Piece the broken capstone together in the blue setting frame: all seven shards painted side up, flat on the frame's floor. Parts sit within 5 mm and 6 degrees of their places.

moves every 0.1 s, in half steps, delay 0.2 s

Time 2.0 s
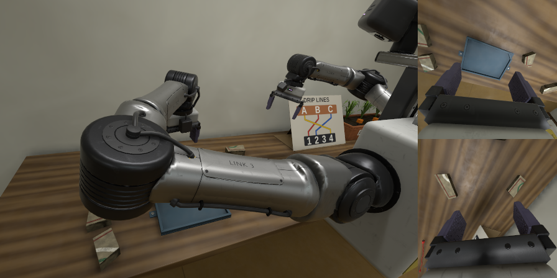C528 R576566440485599496414489550094e661533461 L483581388497599511584496554094e478541301

hold
R500496500 L500496500
R500488500e500488500 L500488500e500488500
R500476500e500476500 L500476500e500476500
R500466500e500464500 L500466500e500466500
R500456500e500458500 L500458500e500458500
R500446500e499452499 L500448500e501452501
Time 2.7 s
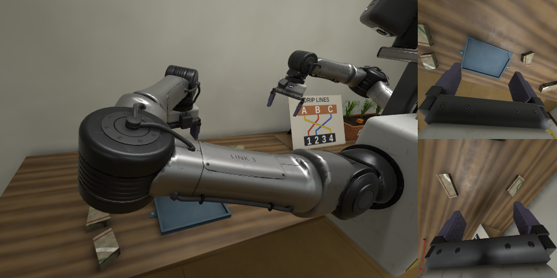C528 R576561440485599496414489550094e661528460 L483576388497599511584496554094e478536301

R500450500e499454499 L500450500e501454501
R500458500e499458499 L500456500e500458500
R500462500e500460500 L500460500e500460500
R500464500e499462501 L500462500e500460500
R500458500e500460500 L500460500e500458500
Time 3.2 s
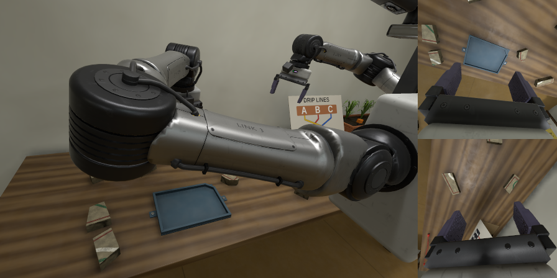C528 R576548440485599496414489550094e661516460 L483563388497599511584496554094e479523301

R500458500e500460500 L500460500e500460500
R500460500e500460500 L500460500e500460500
R500462500e500460500 L500460500e500460500
R500460500e500460500 L500460500e500460500
R500462500e500460500 L500462500e500462500
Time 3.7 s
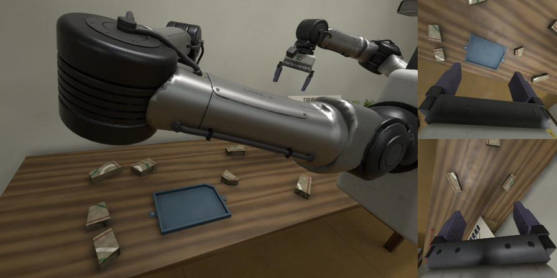C528 R576536440485599496414489550094e661505460 L483551388497599511584496554094e479512301

R500462500e500460500 L500462500e500460500
R500462500e500462500 L500462500e500462500
R500462500e500462500 L500462500e500462500
R500462500e500462500 L500464500e500464500
R500468500e499466501 L500468500e500466500
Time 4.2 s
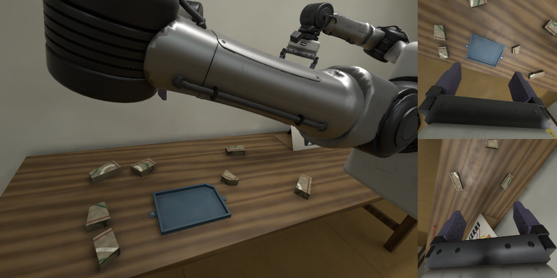C528 R576526440485599496414489550094e661494460 L483541388497599511584496554094e479501301

R500478500e500472503 L500478500e497472500
R500490500 L500490500
L500498500
R500500500
hold
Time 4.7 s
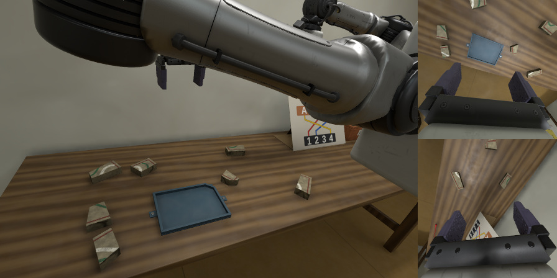C528 R576521440485599496414489550094e661488461 L483536388498599511584496554094e478496301

hold
hold
B500493492
B500478476
B500463460
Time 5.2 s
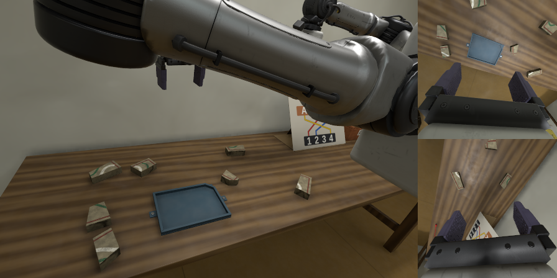C528 R577521441485599496414489550094e663488461 L484535389497599511585496553094e479496303

B501455452
B503456454
B504467465
B502485483
hold
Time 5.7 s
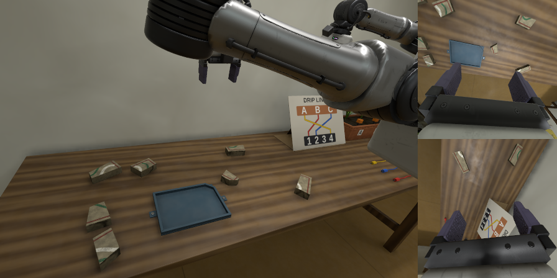C528 R614521456485599499423489563094e701488462 L514536419500599512592496539094e494496334

hold
hold
hold
hold
hold
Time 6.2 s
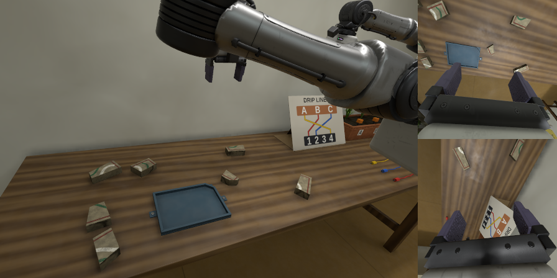C528 R614521456485599499424489564094e701488461 L514536420499599512592496539094e495496335

hold
hold
hold
L490502502501494499500
L475506504503484497500
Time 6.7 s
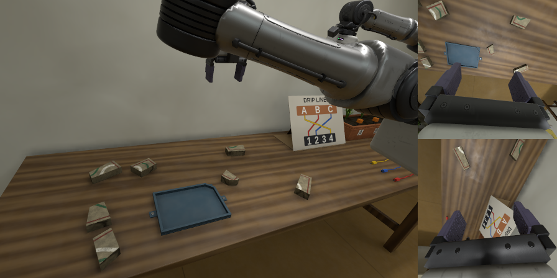C528 R614521456485599499424489564094e702488461 L514536420499599512592496539094e495496335

L454510506505472494500e497522489
L434518507507458490500e497528486
L415528506508446488500e495542487
L401542504507438487500e494554492
L391556502507430484500e495560490
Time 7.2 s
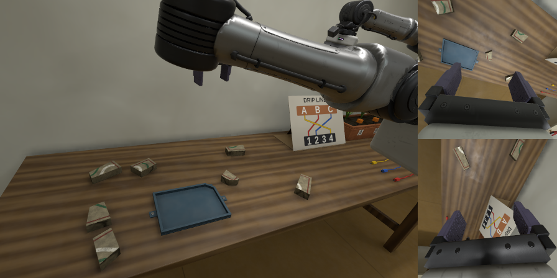C528 R614521456484599499424489564094e702488461 L499540421502599517575487565094e494503332

L387572498505424483500
L388590494501422482500e496574507
L394608491496420480500e499572516
L406618492494420483500e501576528
L421624494490424485500e504572537
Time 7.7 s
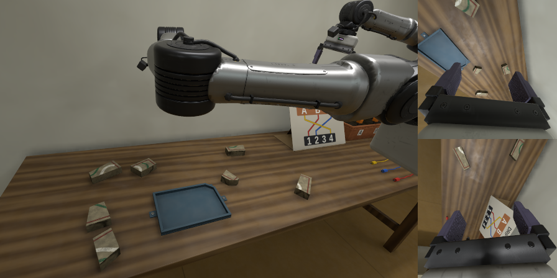C528 R614521456484599499424489564094e702488461 L469562420506598521510478597094e493522333

L436626498487428488500e506564546
L449618502486434492500e506556555
L462608506483440495500e510548556
L472594507483448498500e511540559
L478578509485456502500e512530555
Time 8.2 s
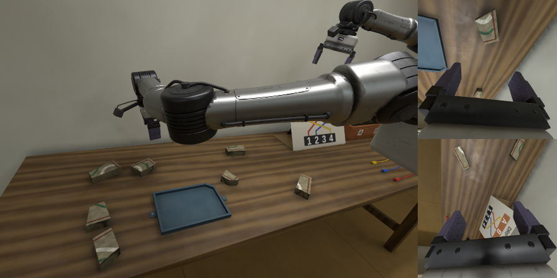C528 R614521456485599499424489564094e702488461 L453594420506599512447492584094e495539346

L483560509486464503500e510522551
L488544508487470505500e510516542
L490530507490478505500e510508531
L495518506493486504500
L497510503
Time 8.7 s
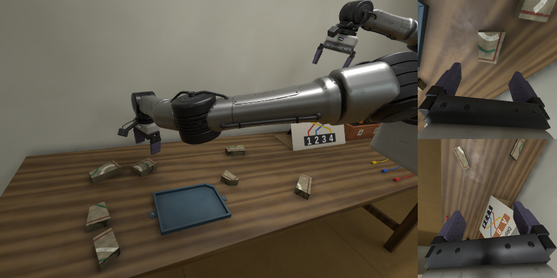C528 R614521456485599499424489564094e702488461 L449610422501600501423500563094e498545359

hold
hold
hold
L500498500500498500483
hold
hold
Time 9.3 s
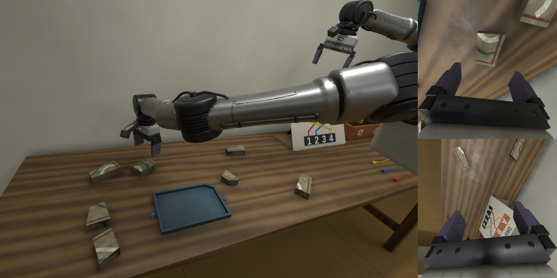C528 R614521456485599499424489564094e702488461 L448611423500600500421500561094e498546361

hold
hold
hold
hold
hold
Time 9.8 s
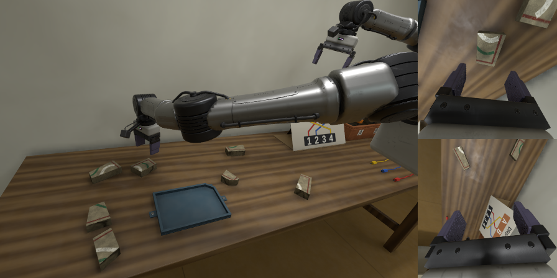C528 R614521456485599499424489564094e702488461 L448611423500600500420500560077e498546361

L499508499
L500518497
L503530497
L503540497500502500500
L500546497
L500550497
L501548499
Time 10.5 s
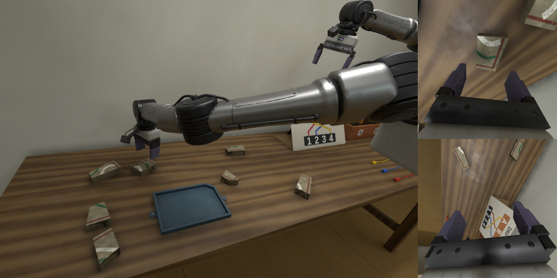C528 R614521456485599499424489564094e702488461 L448618422500600500421500561077e500550363

L503542500
L500532500
L499520499
L499510501
hold
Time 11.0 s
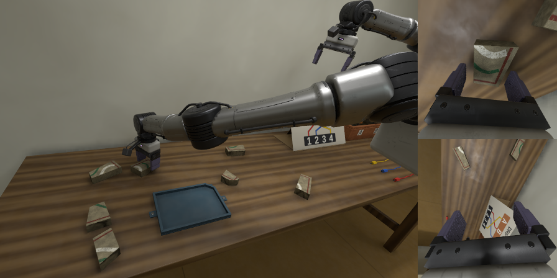C528 R614521456485599499424489564094e702488461 L449629422500600500421501561077e503554368

hold
hold
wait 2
L500500500501500501460
L500500500500500500460
L501500499500500500460
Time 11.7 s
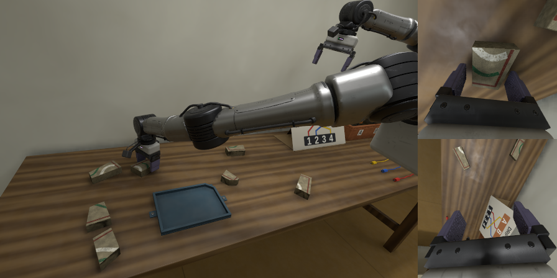C528 R614521456485599499424489564094e702488461 L448630422500600500421500561077e503555368

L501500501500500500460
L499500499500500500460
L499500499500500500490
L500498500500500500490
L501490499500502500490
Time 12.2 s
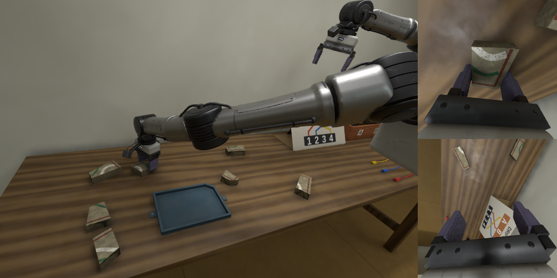C528 R614521456485599499424489564094e702488461 L449630422500600500421500561056e503555368

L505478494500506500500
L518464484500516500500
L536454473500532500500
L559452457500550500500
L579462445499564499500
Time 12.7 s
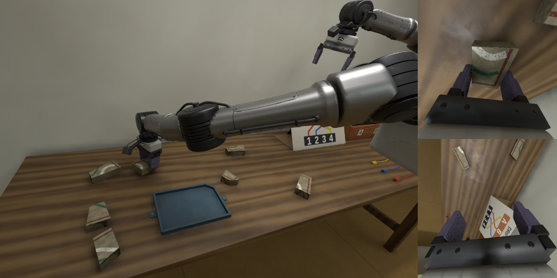C528 R614521456484599499424489564094e702488461 L453623419499600500430499571058e499549356

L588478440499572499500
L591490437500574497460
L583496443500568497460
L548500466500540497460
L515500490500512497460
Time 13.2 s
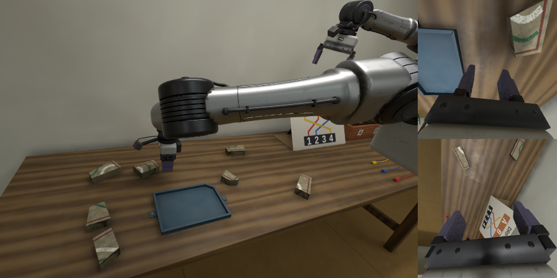C528 R614521456484599498424489564094e702488461 L477617402499600500490500599037e493530334

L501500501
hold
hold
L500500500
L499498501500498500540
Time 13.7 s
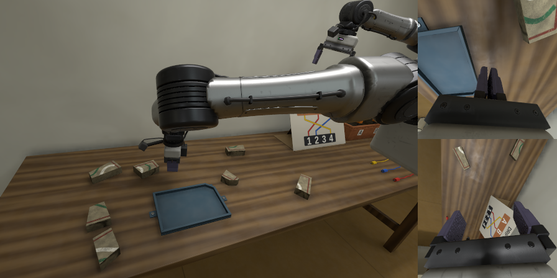C528 R614521456485599499424489564094e702488461 L477617402500600500492500600000e493528333

L493496504500496500540
L481494512500486500540
L461492527500470500540
L441496543500456500540
L424504555500442500540
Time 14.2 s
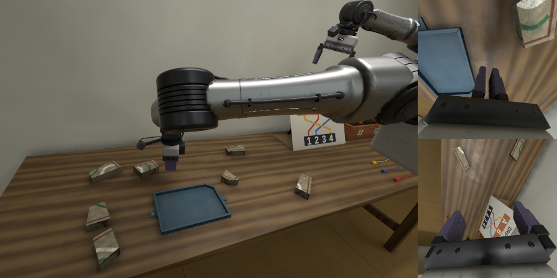C528 R614521456485599499424489564094e702488461 L472616405500600500479500598019e494531335

L421512555500440500540
L432518549499448501540
L450518536499460501500
L471516522499476501500
L486510509500490503500
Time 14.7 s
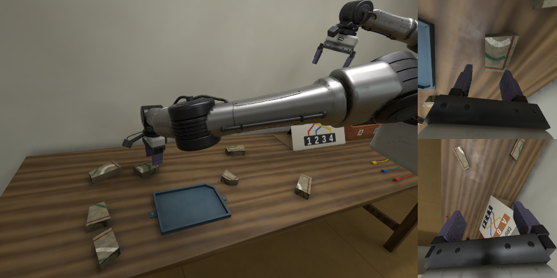C528 R614521456485599499424489564094e701488461 L454619418501600500436501577064e498547353

L496506502
L499502499
L500500500500500500500
hold
L500500500
hold
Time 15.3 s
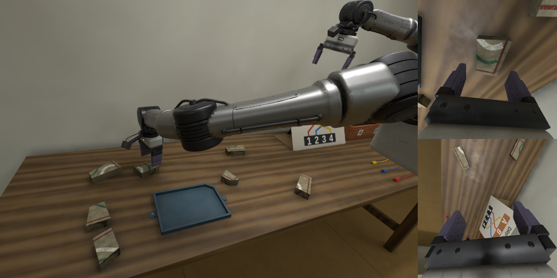C528 R614521456485599499424489564094e702488461 L453620419500600500432500574077e498549356

hold
L500506500
L499512499
L499522499
L500528500
L500530500
L499528499
L500522500
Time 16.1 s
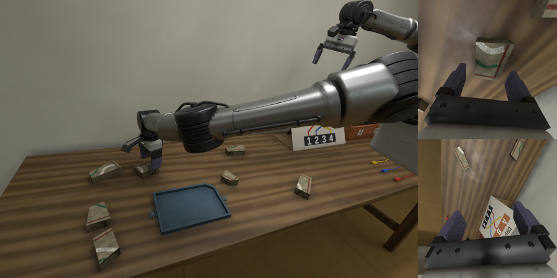C528 R614521456485599499424489564094e702488461 L452626419500600500432500574077e500552359

L499516501
hold
hold
hold
hold
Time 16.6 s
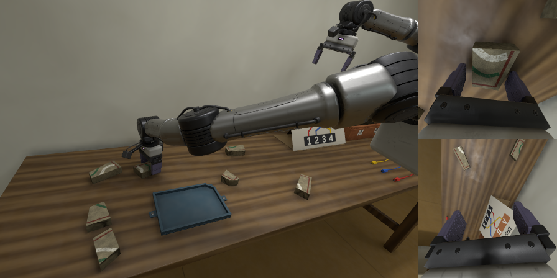C528 R614521456485599499424489564094e702488461 L452630419500600500432500574077e501554361

hold
L501500499500500500460
L501500499500500500460
L500500500500500500460
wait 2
L500500500500500500460
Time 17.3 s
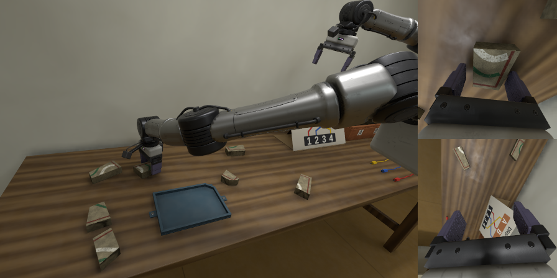C528 R614521456485599499424489564094e702488461 L452630419500600500432500574073e501554360

L500500500500500500460
L500500500500500500490
L500498500500500500490
L501490499500502500490
L507480496500506500500
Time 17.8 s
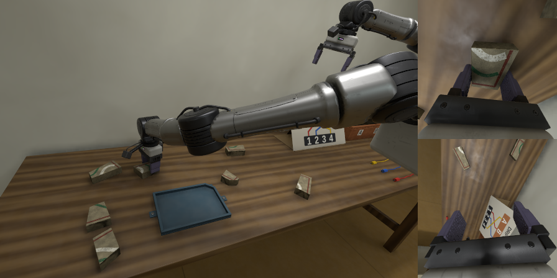C528 R614521456485599499424489564094e702488461 L452630419500600500432500574057e501554360

L521464484500518500500
L540452469500534500500
L563452452500552500500
L586458440500568500500
L597472434499576499500
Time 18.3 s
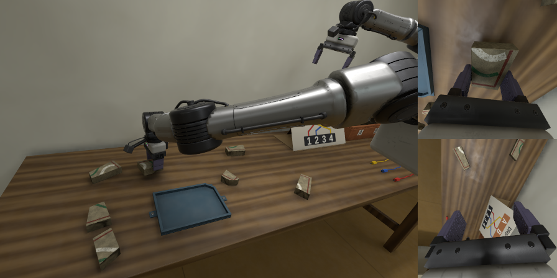C528 R614521456484599498424489564094e702488461 L461621412499600500453499588057e496544345

L598484433499578499500
L598494433500578497500
L598498430500580497500
L598500430499578499500
L597502431500578500500
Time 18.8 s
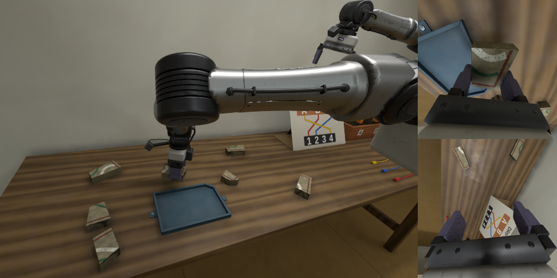C528 R614521456485599498424489564094e702488461 L488617394500600500525500597057e493520330

L597506431500578500500
L595506433499576499500
L583506443499566499500
L566508455500554500500
L540506472500534500500
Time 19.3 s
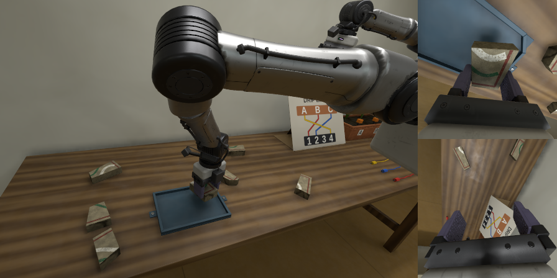C528 R614521456485599498424489564094e702488461 L513619376500600500582500558057e494510328

L519504485500516500500
L507500496500506500500
hold
hold
hold
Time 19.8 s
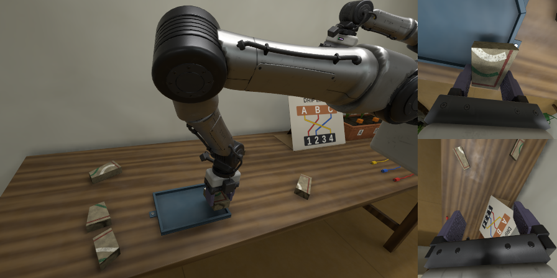C528 R614521456485599499424489564094e702488461 L519620372500600500590500543057e494510327

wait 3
L497500503
L496502504
L497508503
L499514501
L500518500
L500520500
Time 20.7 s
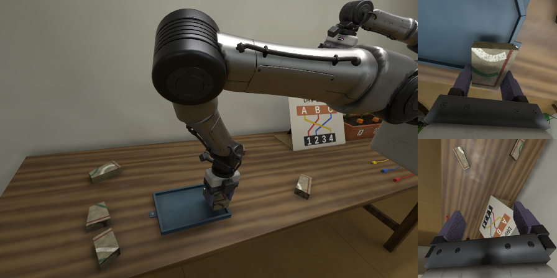C528 R614521456485599499424489564094e702488461 L519622373500600500590500543057e494513328

L501520499
L501518499
L504516498
L504512498
L501506499
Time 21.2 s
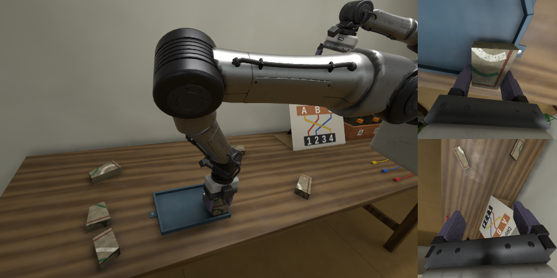C528 R614521456485599499424489564094e702488461 L519627372500600500590500543057e494518328

hold
hold
hold
hold
L500500500500500500511
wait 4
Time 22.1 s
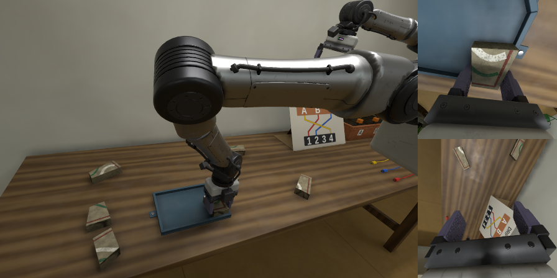C528 R614521456485599499424489564094e702488461 L520629372500600500590500543060e494519328

hold
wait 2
L500490500
L501478501
L502464513503496500500
L505454527506490503500
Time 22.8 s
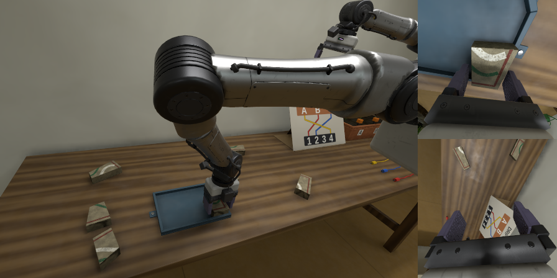C528 R614521456485599499424489564094e702488461 L520627372500600500590500543068e493517328

L510450553510478507500
L517452581516466509500
L522466603520458513500
L522480611520454516500
L524490615519452521500
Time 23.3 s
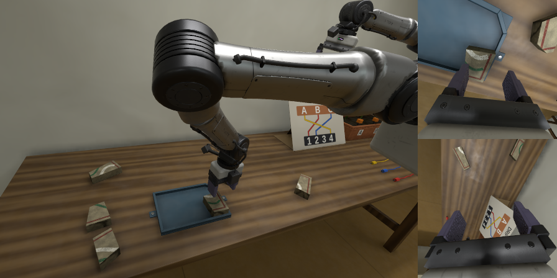C528 R614521456485599499424489564094e702488461 L523615389491599511577500564068e493520329

L521496615518450522500
L521498615516450523500e534640581
L521500612514452526500e546628600
L521498612511452527500
L524500610508450527500e561582631
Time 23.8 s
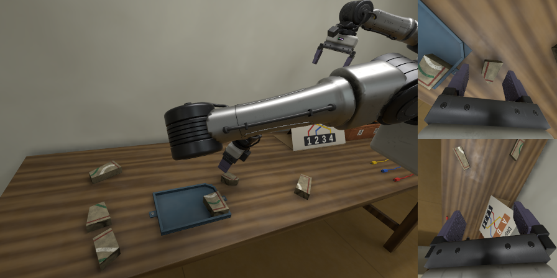C528 R614521456485599499424489564094e701488461 L529613418467593516544500590068e500555347

L524502610504452528500e556538648
L522504611502452530500e558506658
L522508608501452528500e565488656
L523510601498454526500e575476646
L522510588497460524500e578474627
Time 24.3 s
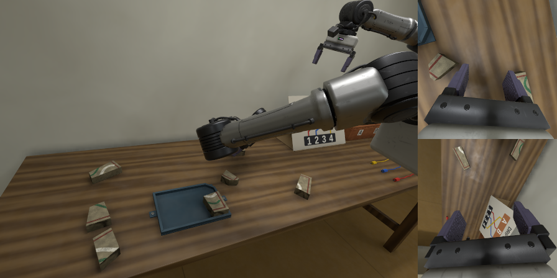C528 R614521456485599499424489564094e701488461 L536614451438579495493500600068e517565387

L517510573496468519500e574476599
L511510543498480511500e552484562
L505508518499490504500e527490530
hold
L499502501500500500500
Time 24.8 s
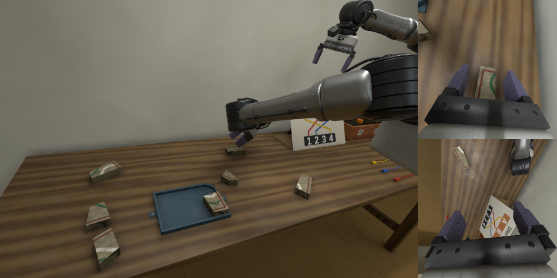C528 R614521456485599499424489564094e701488461 L540616467431568477468500595068e534560410

hold
hold
hold
hold
L500506500
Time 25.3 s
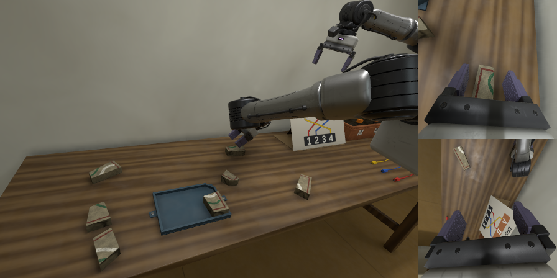C528 R614521456485599499424489564094e702488461 L539616468431568476467500594068e534560410

L500514500e501496501
L500524500e506490511
L497528500e506490511
L499530499e509496508
L500530500e512502505
L501524501
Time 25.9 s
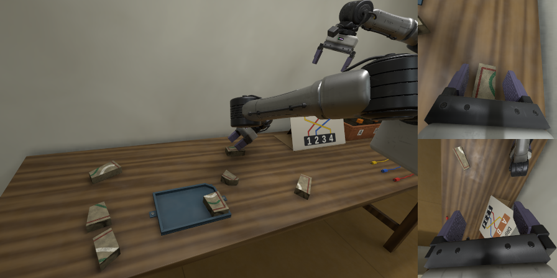C528 R614521456485599499424489564094e702488461 L539622468431568476467500594068e536559412

L500518500
hold
L500502500
hold
L500500500
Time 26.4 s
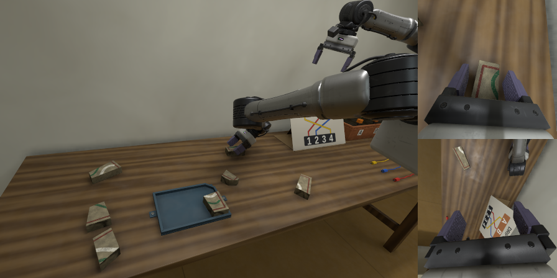C528 R614521456485599499424489564094e702488461 L539627467431568476467500594068e538560413

hold
hold
L500500500500500500460
L500500500500500500460
L500500500500500500460
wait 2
L500500500500500500460
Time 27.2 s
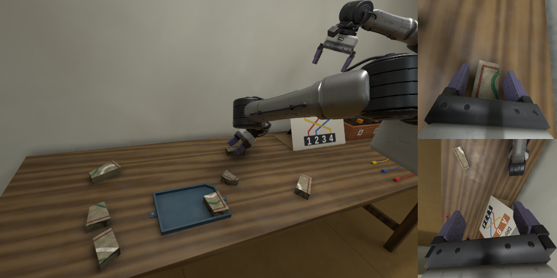C528 R614521456485599499424489564094e702488461 L539627467431568476467500594064e538560413

L500500500500500500460
L500500500500500500490
L499494499500500500490
L498486496500500500490
L492472485
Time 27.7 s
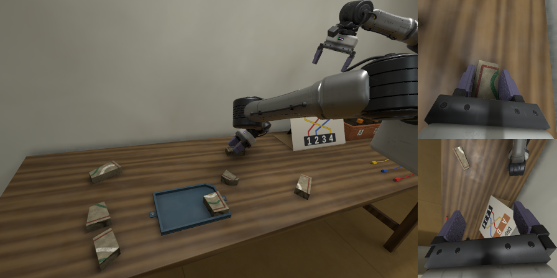C528 R614521456485599499424489564094e702488461 L539627467431568476467500594047e537560413

L482458467e448468479
L467452439500498500500e427454464
L454456414500496500500
L450466398500494500500
L448482391
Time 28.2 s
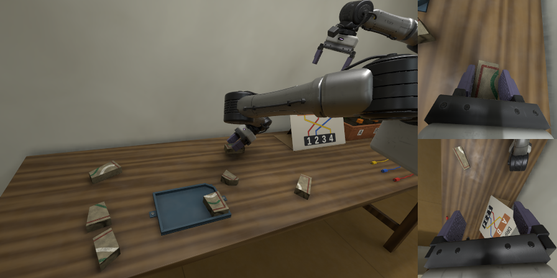C528 R614521456484599499424489564094e702488461 L534618457431568476467499594047e522552404

L445492392497496500500
L445498392497494500500
L445498389500494500500
L447500390500496500500
L447500390500496500500
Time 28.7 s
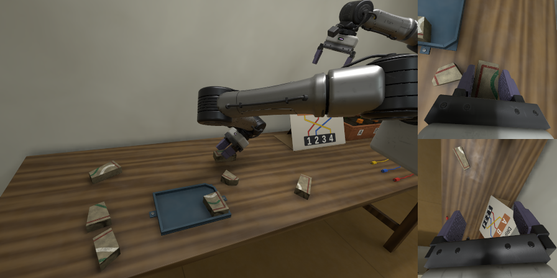C528 R614521456484599499424489564094e702488461 L519614428432568473463500593047e504547379

L445500392500496500500
L447498393500496500500
L447498393497494500500
L447500393
L447502393500496500500
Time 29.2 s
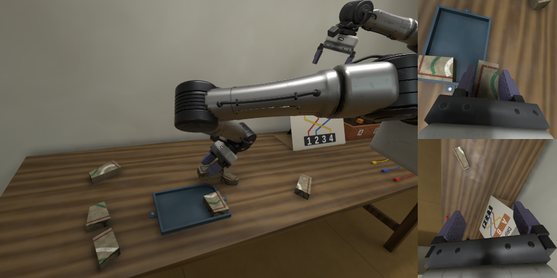C528 R614521456484599499424489564094e702488461 L504614398433568471460500592047e495537353

L447504393500496500500
L448506394500496500500
L453506404500496500500
L460506417
L471506440500498500500
